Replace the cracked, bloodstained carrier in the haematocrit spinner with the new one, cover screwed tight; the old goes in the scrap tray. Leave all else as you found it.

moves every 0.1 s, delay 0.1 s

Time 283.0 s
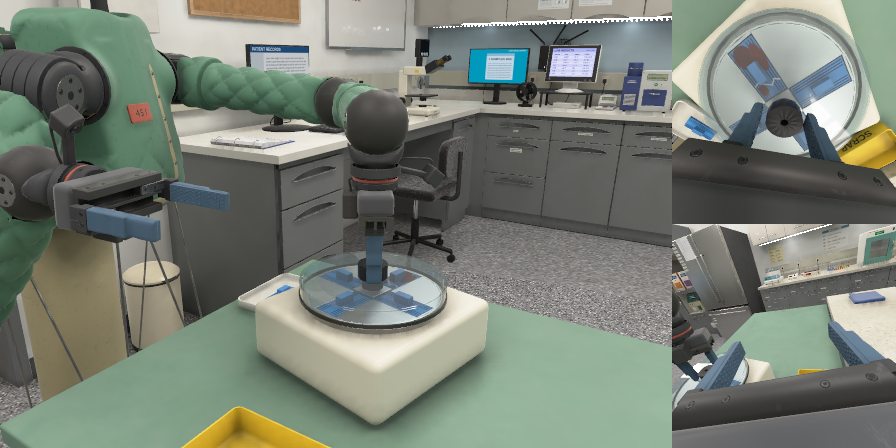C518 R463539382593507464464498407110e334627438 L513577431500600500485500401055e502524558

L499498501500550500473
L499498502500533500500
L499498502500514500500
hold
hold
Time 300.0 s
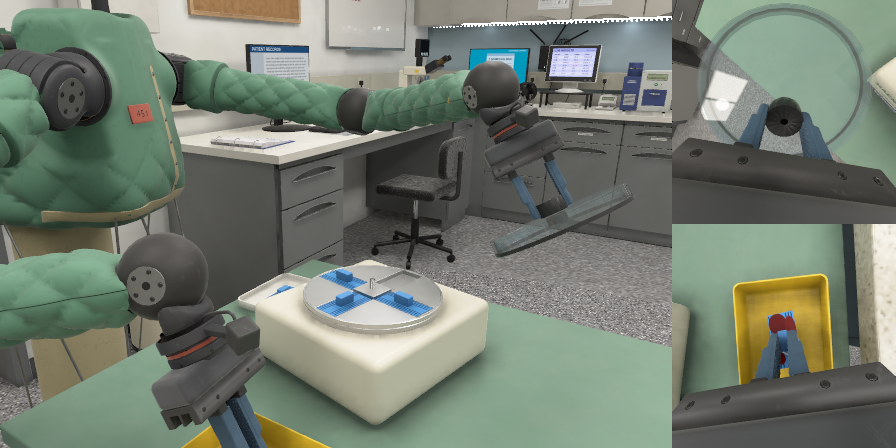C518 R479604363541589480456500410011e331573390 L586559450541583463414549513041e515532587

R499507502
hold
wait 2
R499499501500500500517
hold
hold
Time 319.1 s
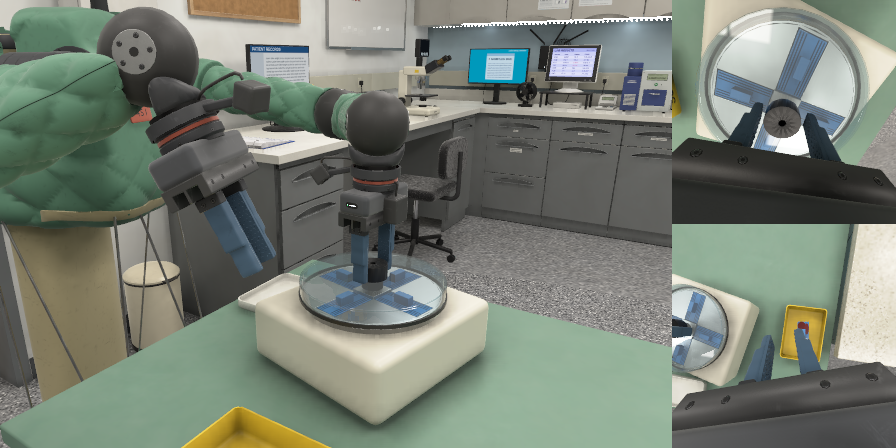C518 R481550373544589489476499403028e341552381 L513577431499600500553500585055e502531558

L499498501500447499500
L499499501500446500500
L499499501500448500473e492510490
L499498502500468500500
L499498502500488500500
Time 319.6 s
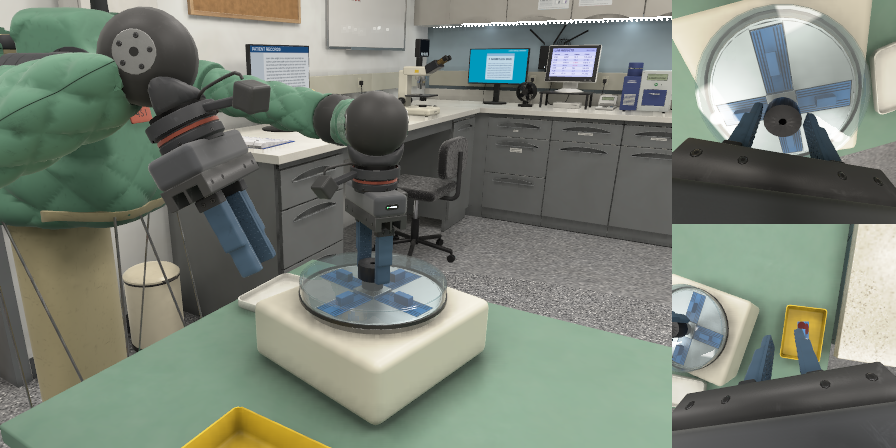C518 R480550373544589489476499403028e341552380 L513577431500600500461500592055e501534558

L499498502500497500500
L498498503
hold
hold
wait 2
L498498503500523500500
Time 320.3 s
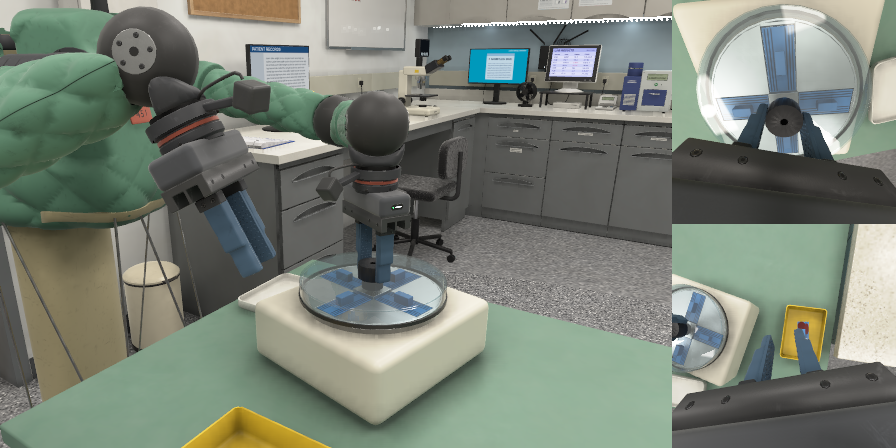C518 R481550373544589488476499403028e341552380 L513577431500600500456500590042e501534558

L498498503500546500500
L498498503500555500500
L498498503500554500500
L498498504500554500500e495498491
L499498504500554500500
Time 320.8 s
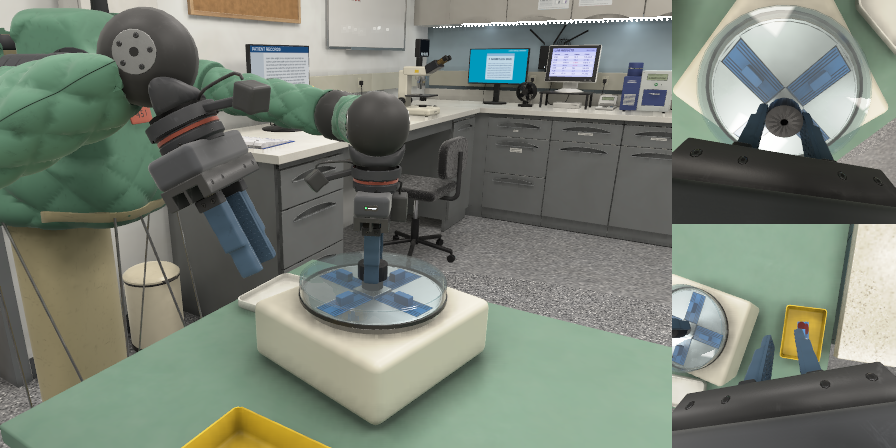C518 R480550373544589489476499403028e341552380 L513578431499600500538500593042e502531558

L499498504500554500500
L500498503500555500500
L499498503500553500500
L499498503500554500500
L499498503499554500500
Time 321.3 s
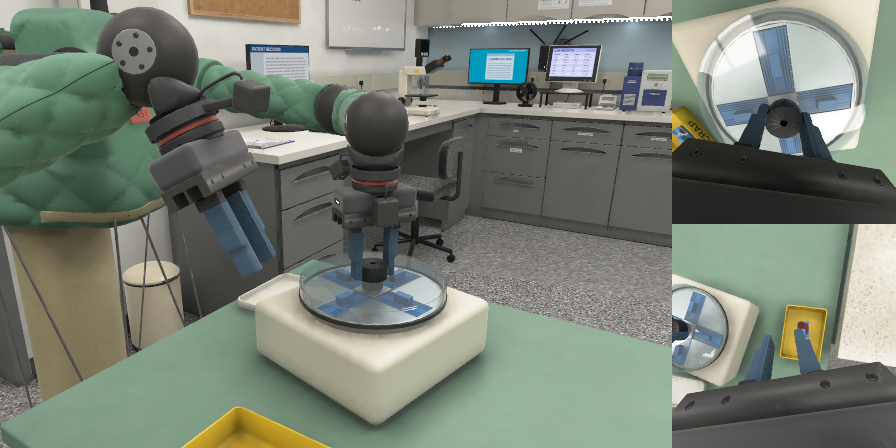C518 R480550373544589489476499403028e341552380 L513578431500600500596500526041e502528558

L499498503499555500500e495501491
L499498503499555500500
L499498503500553500500
L499498503500554500500
L499498503500554500500
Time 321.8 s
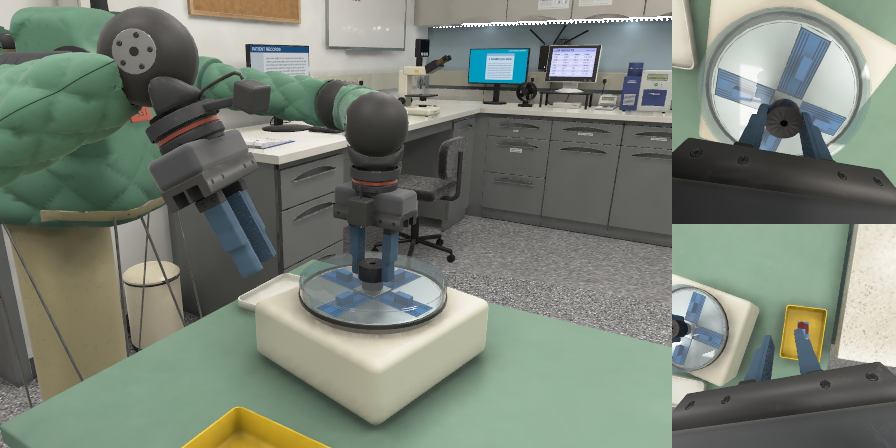C518 R481550373544589489476499403028e341552381 L513578431500600500573500432041e502525558

L499498503500554500500
L499498503500553500500
L499498503500554501500e494502491
L499498504500555501500
L499498504500555501500
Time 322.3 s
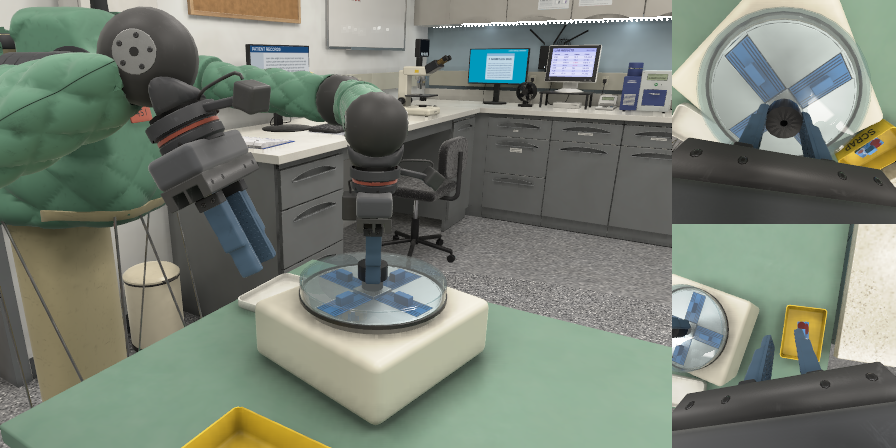C518 R480550373544589489476499403028e341552380 L513578431500600500472500404041e503523558

L499498504500555501500
L499498504500553501500
L499498504500552500514
L499498504500533500500
L499498503500509501500
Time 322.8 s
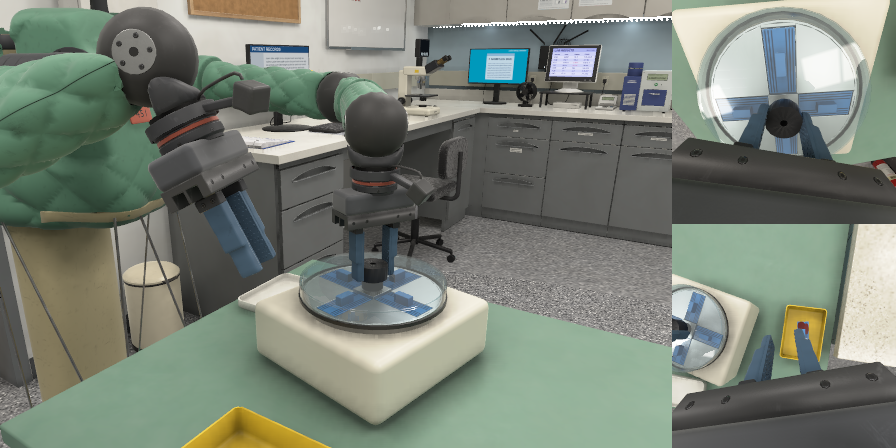C518 R481550373544589489476499403028e341552380 L513578431500600500407500463047e503521559

L499498501500480501500e492510488
L498499500500458500500
L498499500500448500500
L499498501500445500500
L499498502500445500500
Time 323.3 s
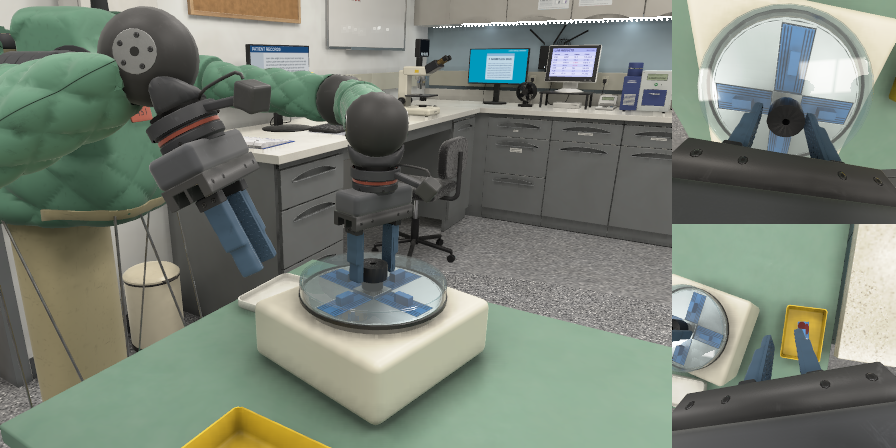C518 R481550373544589489476499403028e341552381 L513578431500600500429500429055e503523559

L499498502500446500500
L499498502500445500500
L499498501500445500500
L499498501500446500500
L499498501500446500500e493510489
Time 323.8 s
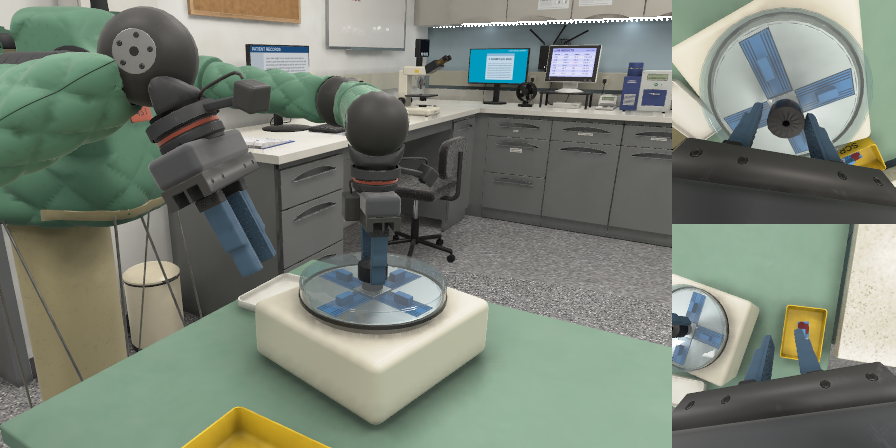C518 R481550373544589488476499403028e341552381 L513578431499600500524500403055e503524559

L499499502500445500500
L499499502500446500500
L499498502500447499500
L499498501500446500500
L499498501500446500500
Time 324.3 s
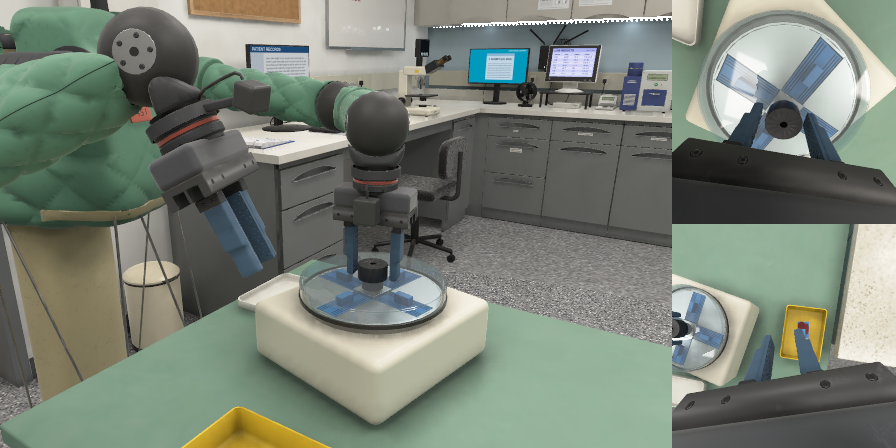C518 R481550373544589489476499403028e341552381 L513578431500600500595500469055e502527559

L499498501500446500500
L498498501500446500500e493509490
L499498502500447500500
L499499502500446500500
L499498501500446500500
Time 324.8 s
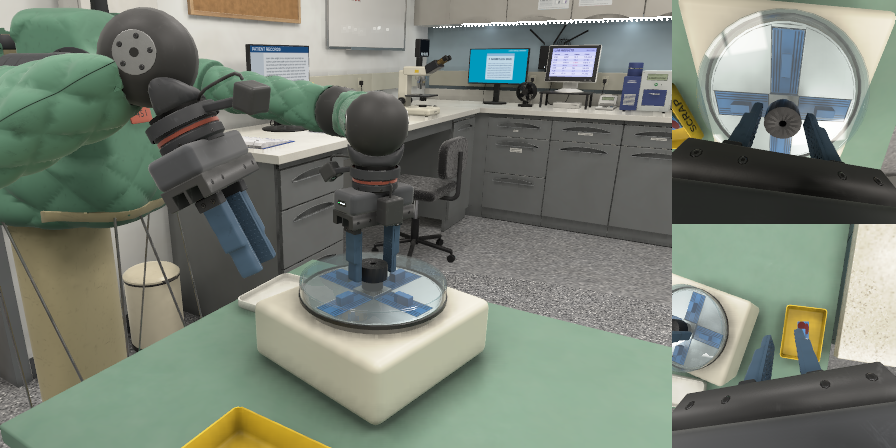C518 R481550373544589489476499403028e341552380 L513578431500600500569500572055e502530558

L499498501500445500500
L499498501501446500500e491509489
L499498502501446500500
L499499502500450500473
L499499502500467500500
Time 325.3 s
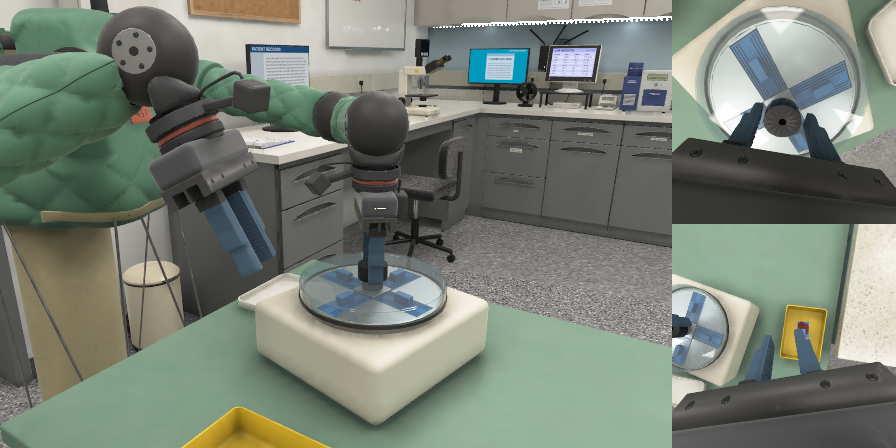C518 R481550373544589489476499403028e341552380 L513577431500600500475500597055e501533558

L499498502500487500500
hold
hold
hold
hold
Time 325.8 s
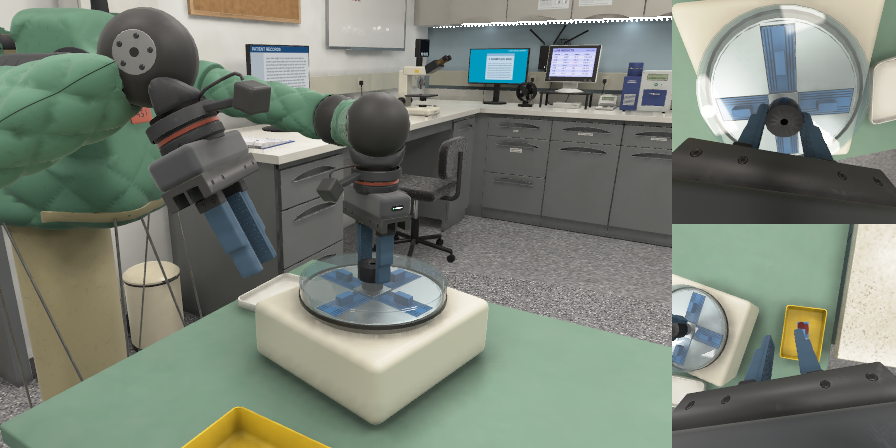C518 R481550373544589489476499403028e341552380 L514578431500600500456500590042e501534558

hold
L498498503500523500500
L498498503500546500500
L498498503500554500500e495496492
L498498503500554500500
L497498504500555500500
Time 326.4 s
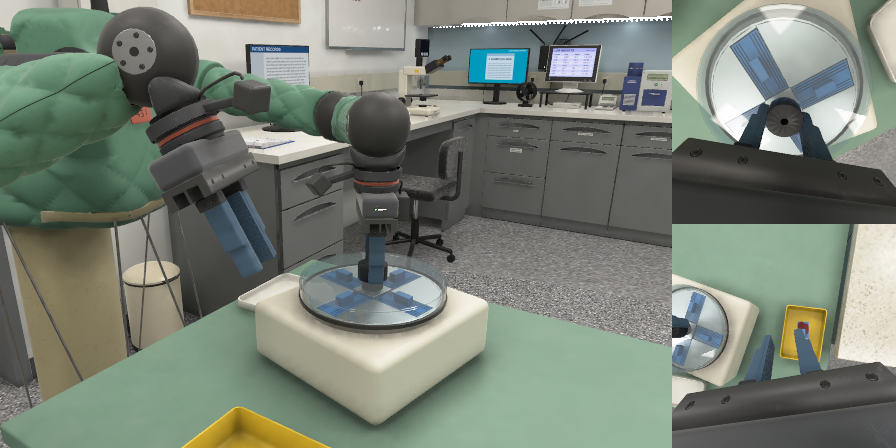C518 R481550373544589489476499403028e341552380 L514578431499600500507500600040e501532558

L497497504500554500500
L498497504500556500500
L498497504500555500500e494500492
L498498505500555500500
L498498505500554500500
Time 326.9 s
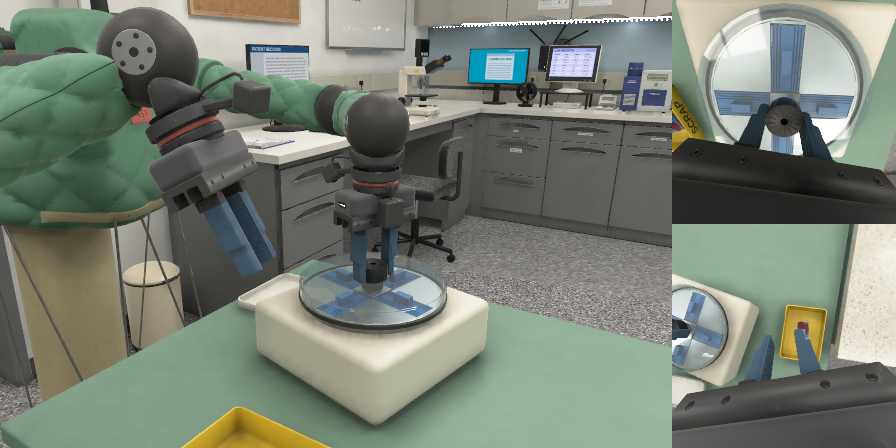C518 R480550373544589489476499403028e341552380 L513578430500600500589500546040e502529558

L499498505500553500500
L499498505500555500500
L499498505500555500500
L500498505500554500500
L500498505500554500500
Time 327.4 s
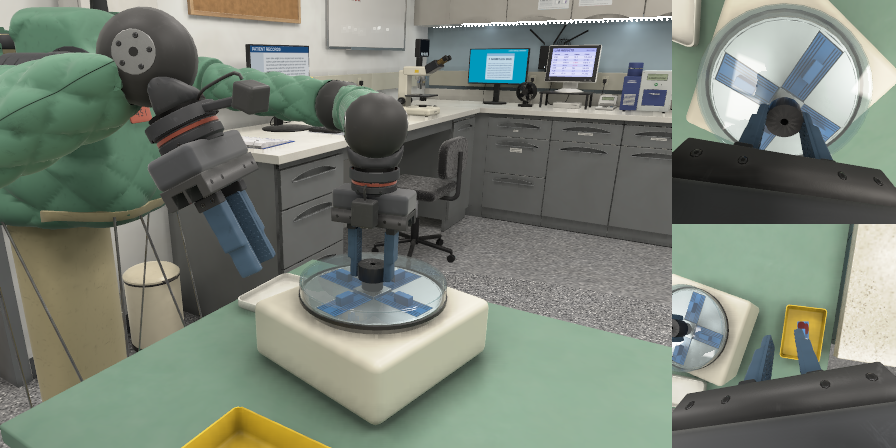C518 R480550373544589489476499403028e341552380 L513578430500600500580500440040e502525558

L500497505500555500500e495502492
L500497504500554500500
L501497504500555500500
L501498504500554500500
L501498504500554500500
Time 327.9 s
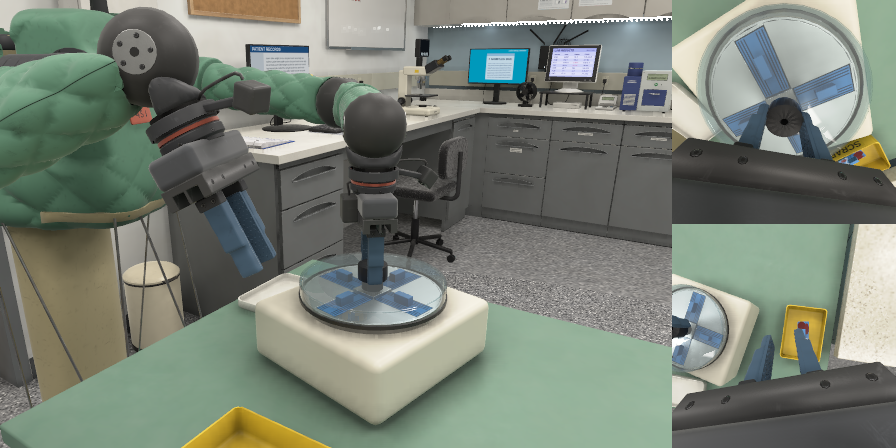C518 R481550373544589488476499403028e341552380 L513578431500600500491500400040e503523558

L501498503500554500500
L501498503500554501500
L501498503500554500500
L500498503500551500514
L500498502500534500500
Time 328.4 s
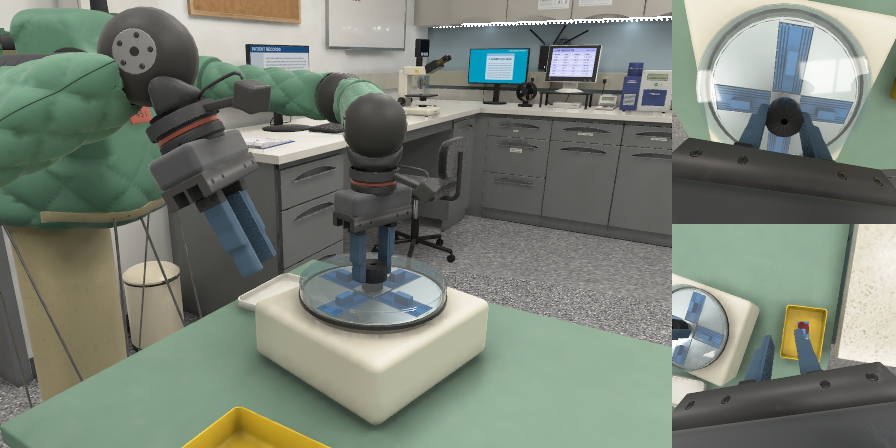C518 R481550373544589489476499403028e341552380 L513578431500600500411500454040e503521559

L500497502500510500500
L499497502500480500500e493509488
L499498501500458500500
L498500501500449500500
L499499501500445500500
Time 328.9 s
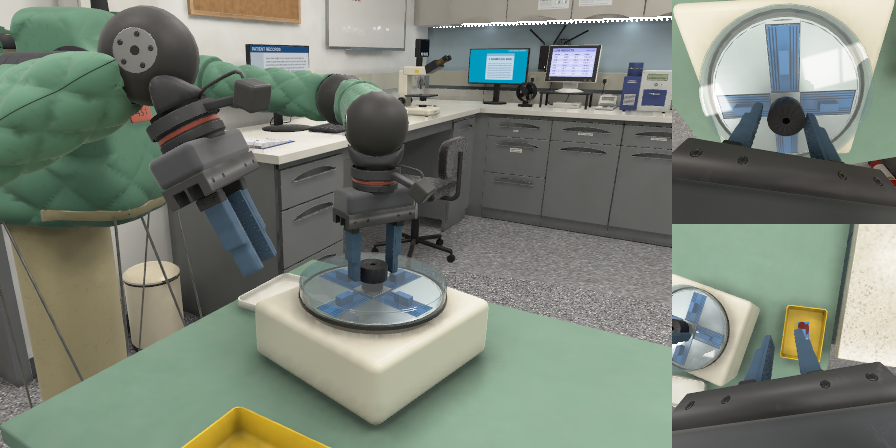C518 R481550373544589489476499403028e341552381 L513578431500600500423500436054e503523559

L499498501500446500500
L499497501500446500500
L499498502500447500500
L499498502500446500500
L499498502500446500500
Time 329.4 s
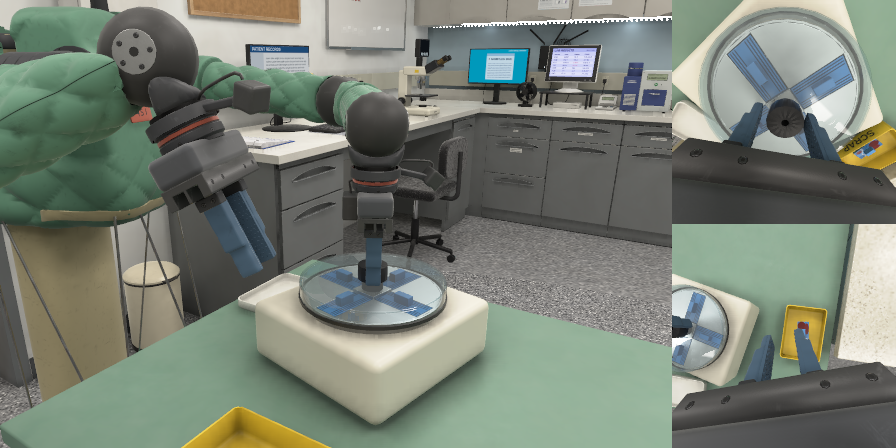C518 R481550373544589489476499403028e341552381 L513578431499600500514500401054e503524558

L499498501500446500500
L499499501500445499500e493510490
L499499501500447499500
L498499502500446500500
L499497502500446500500
